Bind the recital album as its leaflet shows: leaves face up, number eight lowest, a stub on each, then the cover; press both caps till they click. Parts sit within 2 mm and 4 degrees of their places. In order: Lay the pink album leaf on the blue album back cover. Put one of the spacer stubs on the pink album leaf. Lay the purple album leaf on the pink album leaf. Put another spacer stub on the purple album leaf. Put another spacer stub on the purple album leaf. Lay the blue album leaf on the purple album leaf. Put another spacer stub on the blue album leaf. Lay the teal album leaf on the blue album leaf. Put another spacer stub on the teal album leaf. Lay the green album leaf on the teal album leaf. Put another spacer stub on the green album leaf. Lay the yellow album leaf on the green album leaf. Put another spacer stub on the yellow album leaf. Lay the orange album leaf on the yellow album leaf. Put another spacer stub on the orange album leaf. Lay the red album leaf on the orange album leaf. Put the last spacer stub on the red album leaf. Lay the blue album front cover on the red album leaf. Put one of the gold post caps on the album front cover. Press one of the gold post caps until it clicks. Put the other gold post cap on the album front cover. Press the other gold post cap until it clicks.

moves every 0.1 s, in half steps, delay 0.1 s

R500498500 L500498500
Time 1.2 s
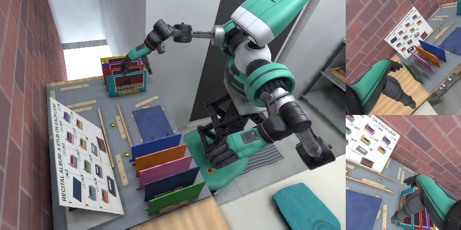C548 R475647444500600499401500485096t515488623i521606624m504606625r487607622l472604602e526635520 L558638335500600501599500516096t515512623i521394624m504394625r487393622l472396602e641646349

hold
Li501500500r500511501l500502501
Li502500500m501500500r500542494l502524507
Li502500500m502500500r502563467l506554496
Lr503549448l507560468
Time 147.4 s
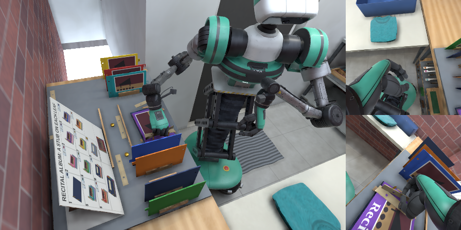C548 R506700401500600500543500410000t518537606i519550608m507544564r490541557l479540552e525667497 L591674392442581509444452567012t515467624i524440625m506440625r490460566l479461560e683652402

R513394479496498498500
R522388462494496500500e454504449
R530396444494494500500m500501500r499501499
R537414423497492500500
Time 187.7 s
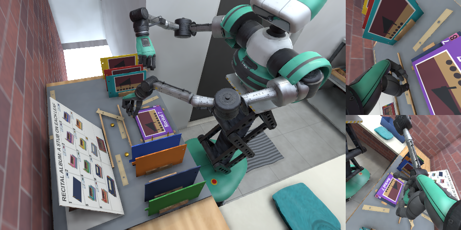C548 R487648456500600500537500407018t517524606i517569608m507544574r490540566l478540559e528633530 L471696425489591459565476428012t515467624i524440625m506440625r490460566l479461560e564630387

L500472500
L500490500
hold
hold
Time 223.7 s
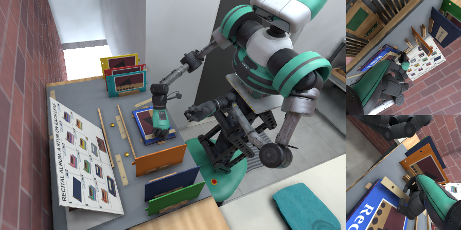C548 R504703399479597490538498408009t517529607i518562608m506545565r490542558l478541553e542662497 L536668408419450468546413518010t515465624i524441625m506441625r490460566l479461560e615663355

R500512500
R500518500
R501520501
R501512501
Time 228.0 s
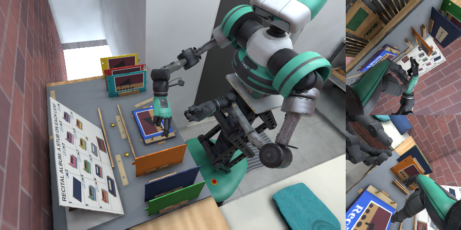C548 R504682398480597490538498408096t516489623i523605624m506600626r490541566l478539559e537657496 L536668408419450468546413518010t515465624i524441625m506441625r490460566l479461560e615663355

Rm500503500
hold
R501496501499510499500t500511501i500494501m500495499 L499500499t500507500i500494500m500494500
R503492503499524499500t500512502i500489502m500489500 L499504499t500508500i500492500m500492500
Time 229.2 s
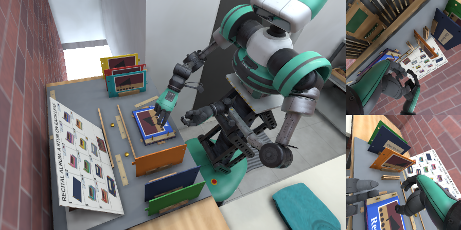C548 R508678406479598497460488409046t515516625i523578626m506577625r490541566l478539559e548667503 L534676407419449469547414519025t515473624i524433625m506433625r490460566l479461560e615663355

R516494551479564509500t500510500i500493500m500495500 L491530508500502503500
R516496557476562509500t500504500i500495500m500496500 L488526517501500504500
R514498561471560511500t500505500 L483520522
R510498568469560513500t500503499i500496499m500497499 L480510525
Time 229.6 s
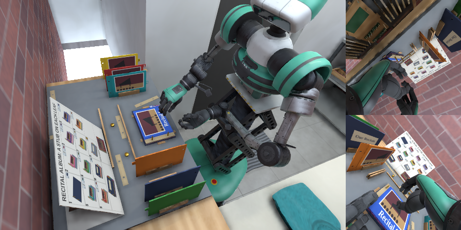C548 R511676416470595491425471441025t515526625i523567626m506567625r490541566l478539559e561675509 L532682409421447470550415518025t515473624i524433625m506433625r490460566l479461560e614665358

R505500572466558513500t500502500i500499500m500499500 L477502528
R503502575464556512500t500501500 L477498528501498499500
R500502578462554512500i500501500 L477494528
R494502580459554512500 L477492528
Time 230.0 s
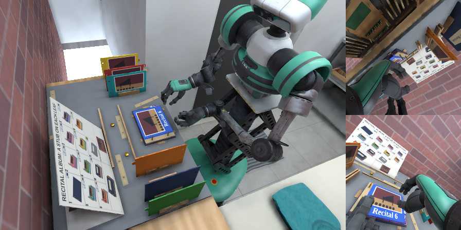C548 R512676432456588482412454488021t515529625i523564626m506564625r490541566l478539559e578679518 L527684415421447468550415517025t515473624i524433625m506433625r490460566l479461560e610668364

R490502585456552512500e561494541 L475490526500500497500
R485502586455550510500e554490539 L477490525
R481502587452546510500e552488534 L478488524500500497500
R475504590452546510500e549488528 L478488521
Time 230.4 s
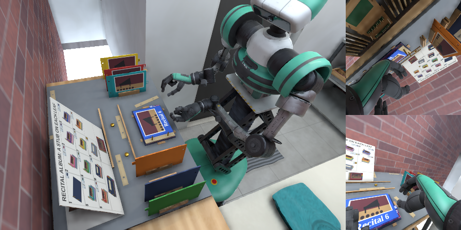C548 R509676449441576474421451537020t515529625i523565625m506564625r490541566l478539559e592678526 L522683420421449468548414517025t515473624i524433625m506433625r490460566l479461560e606670370

R470504593449544510500e542488521 L481490518499500499500
R463502594446542510500e539490515 L484490515
R455504595445538509500e531492509 L488492514500500497500
R447506595445536506500e523494501 L488494511
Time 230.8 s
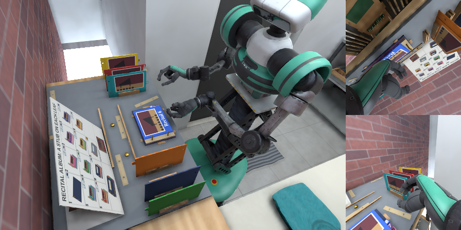C548 R502675469426559468443469576020t515529625i523565625m506564625r490541566l478539559e601676532 L518681424420449468548414518025t515473624i524433625m506433625r490460566l479461560e602670374

R446506579453530506500e510500493 L491494508
R451508553466520505500e496504487 L493494507
R465508528480512502500e490506490
R484502510e494504494 L499498501
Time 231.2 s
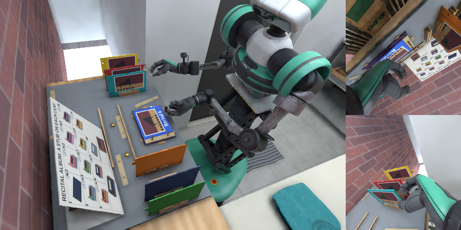C548 R490676486416543466461496592020t515529625i523565625m506564625r490541566l478539559e604675531 L516680427420450468547413518025t515473624i524433625m506433625r490460566l479461560e601670376

R496500501e500502497
hold
hold
hold
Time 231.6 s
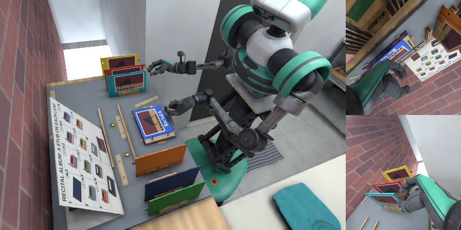C548 R488677487415542467463499593020t515529625i523565625m506564625r490541566l478539559e603676531 L515680427420450468547413518025t515473624i524433625m506433625r490460566l479461560e601670377

R485506495
R469512491
R465516486
R465516486
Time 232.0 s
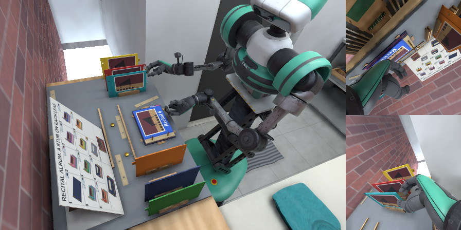C548 R484679486415542467463499593020t515529625i523565625m506564625r490541566l478539559e600677529 L515680427420450468547413518025t515473624i524433625m506433625r490460566l479461560e601670377

R469514488 L500496500
R475510488
R486504494
hold
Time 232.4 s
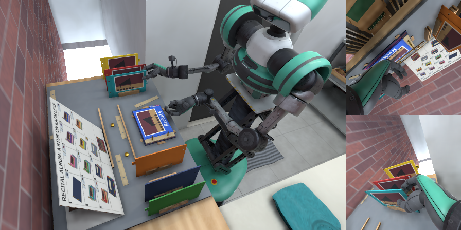C548 R477682483415542467463499593020t515529625i523565625m506564625r490541566l478539559e594679524 L515680427420450468547413518025t515473624i524433625m506433625r490460566l479461560e601670377

hold
hold
Rt500503500i500497500m500497500
Rt500506500i500495500m500495500
Ri500495500m500495500
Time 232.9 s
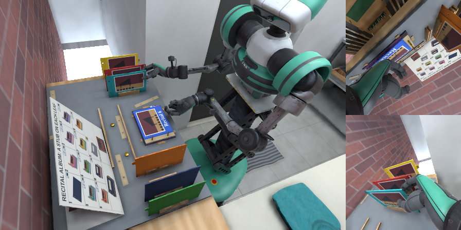C548 R478682483416542467463499593017t515531625i523563626m506563625r490541566l478539559e594679524 L515680427420450468547413518025t515473624i524433625m506433625r490460566l479461560e601670377

Rt500505500i500494500m500495500
Rt500505500i500494500m500495500
Rt500505500i500494500m500495500
Rt500505500i500494500m500494500
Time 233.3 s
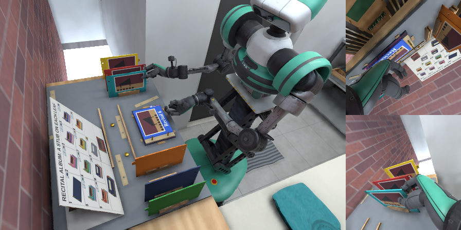C548 R478682483416542467463499593004t515538625i523556626m506556626r490541566l478539559e594679524 L515680427420450468547413518025t515473624i524433625m506433625r490460566l479461560e601670377

Rt500504499i500497499m500498499
Rt501514494i498494496m500495496r500500498l501500499
Rt503524489i497490495m499491494r500500497l501500497
Rt503525488i497488495m499489494
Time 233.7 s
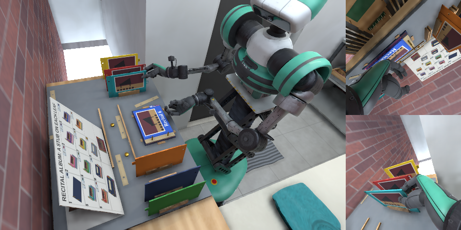C548 R478682483416542467463499593000t515540624i523554625m507554625r490541565l479539559e594679524 L515680427420450468547413518025t515473624i524433625m506433625r490460566l479461560e601670377

Rt503524489r500500497l501500497
Ri498487494r500500497
Rl500501498
Rr500501497l500500498
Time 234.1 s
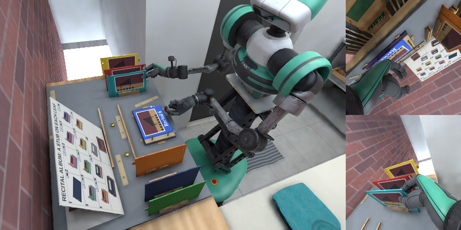C548 R478682483415542467463499593000t515540624i524553625m507554625r490540561l479540555e594679524 L515680427420450468547413518025t515473624i524433625m506433625r490460566l479461560e601670377

R500492500e496498507
R500468500i496488495r500501497l500501498e490498507
R500442500
R500422500
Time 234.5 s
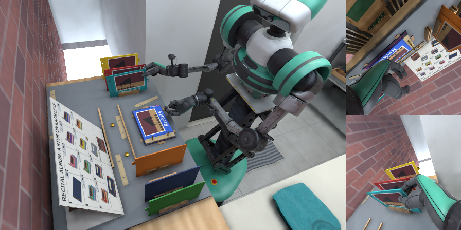C548 R477678483415542467463499593000t515540624i524554625m507554625r490542558l478540553e593679525 L515680427420450468547413518025t515473624i524433625m506433625r490460566l479461560e601670377

R500412494499496499500r500501499l500501499e472502494
R501422477492480494500e469498505
R500440456486464491500e471494514
R500466436481452485500e473490521
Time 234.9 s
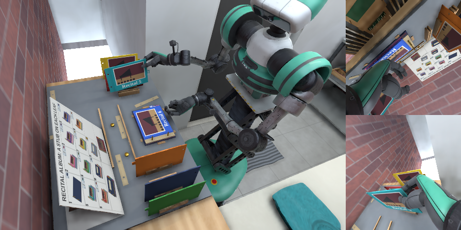C548 R478662479421543457454505589000t515541624i523554625m507554625r490542557l478542551e587679524 L515680427420450468547413518025t515473624i524433625m506433625r490460566l479461560e601670377

R500488425478444480500e468488525
R499500421476442475500e458486523
R497502422478444471500e446484516
R493500423482444467500e431480506 L500498500
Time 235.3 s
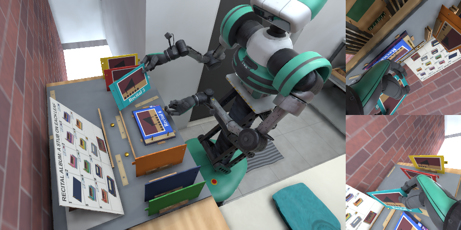C548 R479660461452544424426527562000t515541624i523554625m507554625r490542557l478542551e579677528 L515680427420450468547413518025t515473624i524433625m506433625r490460566l479461560e601670377

R492500422484444463500e420476491
R490496426485446459500
R489494430488446456500
R489492436490446455500
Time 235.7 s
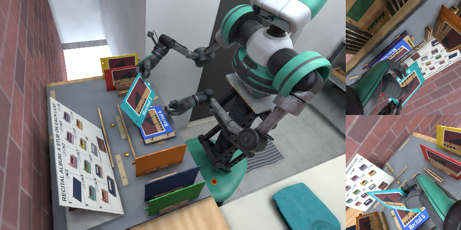C548 R479659444500541409420555525000t515541624i523554625m507554625r490542557l478542551e561671525 L515680427420450468547413518025t515473624i524433625m506433625r490460566l479461560e601670377

R487490440490448455500
R486490445493450455500
R487490449492452457500
R492492460494464467500
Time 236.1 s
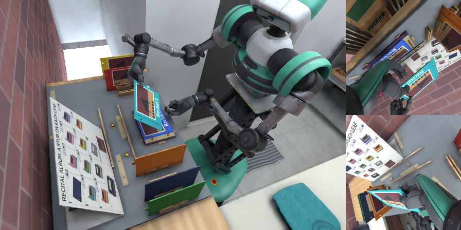C548 R478657431547527416440580492000t515540624i523554625m507554625r490542557l478542551e542661513 L515680427420450468547413518025t515473624i524433625m506433625r490460566l479461560e601670377

R496494476496476479500
R499496490499488490500
R500496497
hold
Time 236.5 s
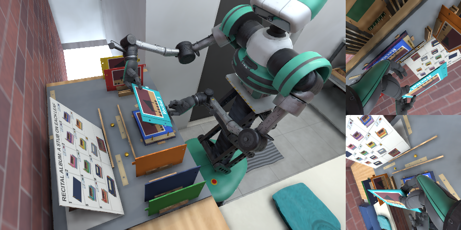C548 R478656427563517424454587481000t515540624i523554625m507554625r490542557l478542551e533653503 L515680427420450468547413518025t515473624i524433625m506433625r490460566l479461560e601670377

hold
hold
L485486490501504510500
L469474482501510518500
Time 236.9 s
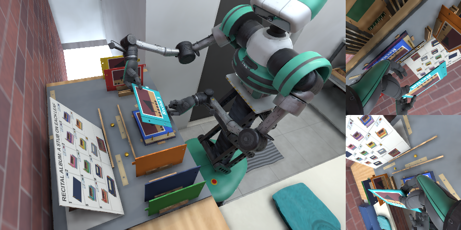C548 R478656427563518424453587482000t515540624i523554625m507554625r490542557l478542551e533653503 L515680427420449468547414518025t515473624i524433625m506433625r490460566l479461560e601670377

L462468481500510517500
L462468481501506510500
L466468485501502504500e480484491
R501498501499500499500 L472474491
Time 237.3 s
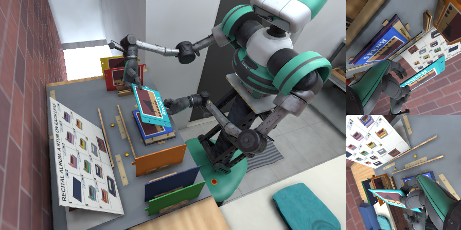C548 R478656427562518424453587482000t515540624i523554625m507554625r490542557l478542551e533653503 L507673423424441472557419514025t515473624i524433625m506433625r490460566l479461560e598667373

L485484495
hold
hold
hold
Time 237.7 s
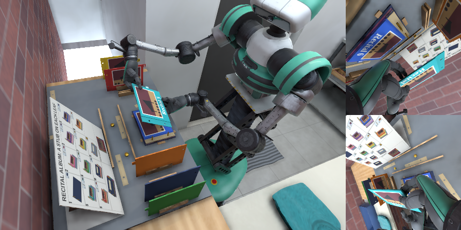C548 R478656427563517424454587481000t515540624i523554625m507554625r490542557l478542551e533653503 L504671422424441472557419514025t515473624i524433625m506433625r490460566l479461560e596665372

hold
R500496500 Lt500495500i500504500m500504500
hold
Li500504500m500504500
Lt500497500i500505500m500504500
Lt500497500m500504500
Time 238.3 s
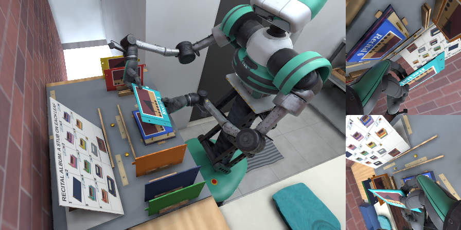C548 R478656427563517424454587481000t515540624i523554625m507554625r490542557l478542551e533653503 L504671422424441472557419514016t515468624i524437625m506437625r490460566l479461560e596665372

Lt500497500i500505500m500504500
Lt500497500i500505500m500504500
Lt500497500i500505500m500504500
Lt500496500i500505500m500504500
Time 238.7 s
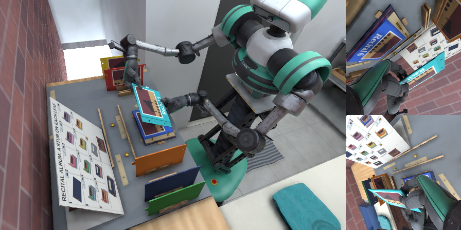C548 R478656427563517424454587481000t515540624i523554625m507554625r490542557l478542551e533653503 L504671422424441472557419514008t515465624i524442625m506442625r490460566l479461560e596665372

Lt500496500i500505500m500504500
Lt500496500i499502500m500504500
Lt500496499i499503499m500501499
Lt501487495i498507497m500505497r500500498l500500498
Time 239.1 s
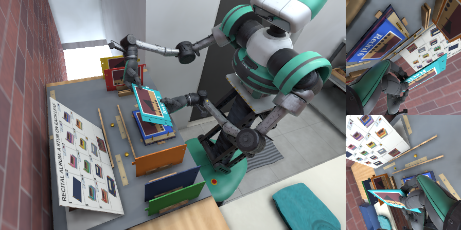C548 R478656427563517424454587481000t515540624i523554625m507554625r490542557l478542551e533653503 L504671422424441472557419514002t515463625i524446626m506446626r490460566l479461560e596665372

Lt503478491i497512495m499509495r500500497l501500497
Lt503476489i497513494m499511494r500500497
Lt503476489i497514494m499511494r500500497l501499497
Lr500500497
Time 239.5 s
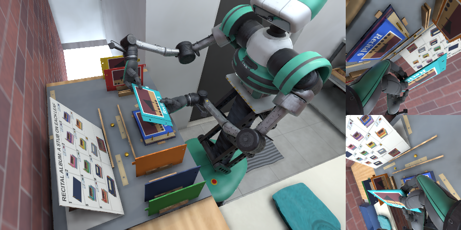C548 R478656427563517424454587481000t515540624i523554625m507554625r490542557l478542551e533653503 L504671422424441472557419514000t515461624i524447625m506447625r490460563l479461557e596665372

Li495512495r500500497l500500498
Lr500500497l500500498
R500498500t502512496i499493498m499495498
Rt499500500i500499500m500500501 Li497514494r500499498l500499498
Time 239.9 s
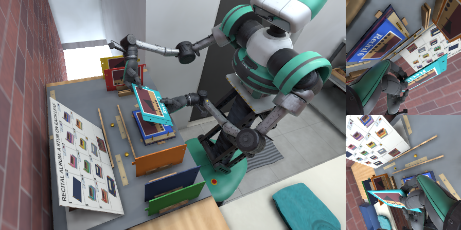C548 R478656427563517424454587481000t515540624i523554625m507554625r490542557l478542551e533653503 L504671422424441472557419514000t515460624i523447626m505447625r490460560l479460554e596665372

Rt500499500i500501500m500501500
Rt500499500i500502500m500502500
Rt500499499i500502499m500502499 Lr499499499l500499499
Rt500498500i500503500m500503500
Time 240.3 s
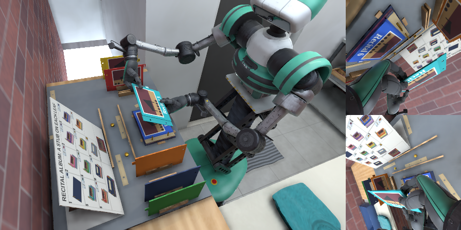C548 R478656427563517424454587481003t515538625i523555626m507555625r490542557l478542551e533653503 L504671422424441472557419514000t514460624i523447626m505447625r490459558l479459552e596665372

Rt500493500i500507500m500507500r500499502l501498502
Rr500497504l501498503 Lr500499499
Rr500498506l500498506
Ri500502500r500500504
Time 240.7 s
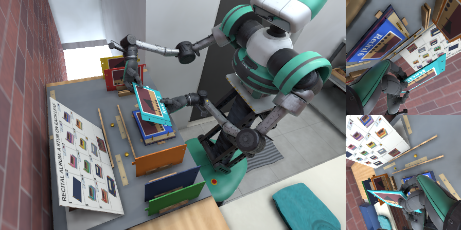C548 R478656427563517424454587481015t515532624i523561625m507562625r490541559l479540553e533653503 L504671422424441472557419514000t514460624i523447626m505447624r490458557l478458551e596665372

R493496510r500500502
R478490529r500500502l501500502
R461486549r500500502
R448484564r500500502l501500502
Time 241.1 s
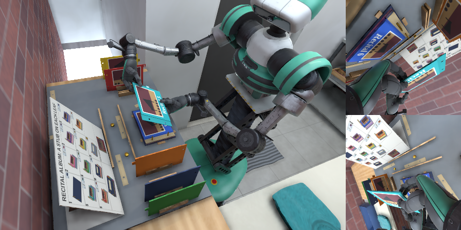C548 R476655430563517424454587481018t515531624i523563625m507563625r490540563l478539558e532651504 L504671422424441472557419514000t514460624i523447626m505447624r490458556l478458551e596665372

R466480566501500504500r500500502l500500501
R510476557505502509500
R557472534510502513500e531536559
R589466506511496517500e534532570
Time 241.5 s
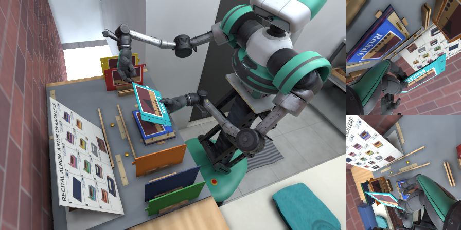C548 R470652443562520424451586483018t515530624i523563625m507563625r490540566l479539560e530648509 L504671422424441472557419514000t514460624i523447626m505447624r490458556l478458551e596665372

R605464477515490519500e524514560 L503498503
R607468453519484517500e506492541 L503502506502500496500t503477490r500499499
R602476436525478518500e487476515 L507508513504498490500
R595486423529474519500e469462488 L512518521510498485500
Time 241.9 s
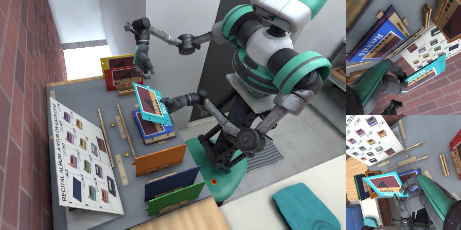C548 R491646440561537430440579490018t515530624i523563625m507563625r490540566l479539560e534650522 L504671422423442472556418514000t514460624i523447626m505447624r490458556l478458551e596665372

R588502416534472518500e460450464 L515528530515498478500
R578522411541472516500e456442442 L515534536518496472500
R568544415542476515500e462442428 L510536537518496469500
R557566423542480512500e475456419 L508534531519498468500
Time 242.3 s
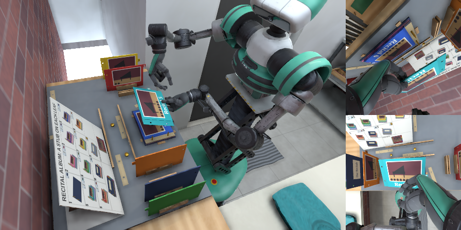C548 R510648423566561456431573496018t515530624i523563625m507563625r490540566l479539560e526639514 L507678428416458465542410506000t514460624i523447626m505447624r490457556l478458551e596668378

R544582436538484511500e486468422 L507526524519502471500
R534594451534488509500e497488431 L505522517518504475500
R525586468525492506500e505508448 L504516510515504481500
R515564483513496505500 L503514506509502486500
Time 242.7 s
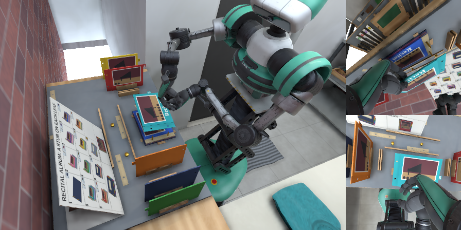C548 R520666410565575485426566508018t515530624i523563625m507563625r490540566l479539560e522632498 L508686434409483462522403493000t514461624i523447626m505447624r490457556l478458551e597670383

R506538494506500503500 L503510503
L500502503
R500502500 L500500500500500500500
hold
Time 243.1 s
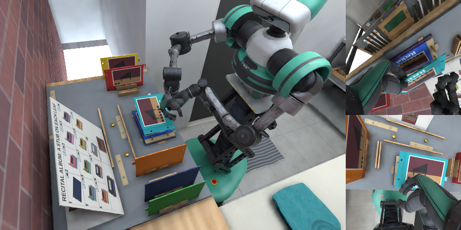C548 R522676408564577491424564511018t515530624i523563625m507563625r490540566l479539560e523634493 L509689435408490462515402489000t514461624i523447626m505447624r490457556l478458551e598671383

hold
L500496500t502477490m500510495
hold
hold
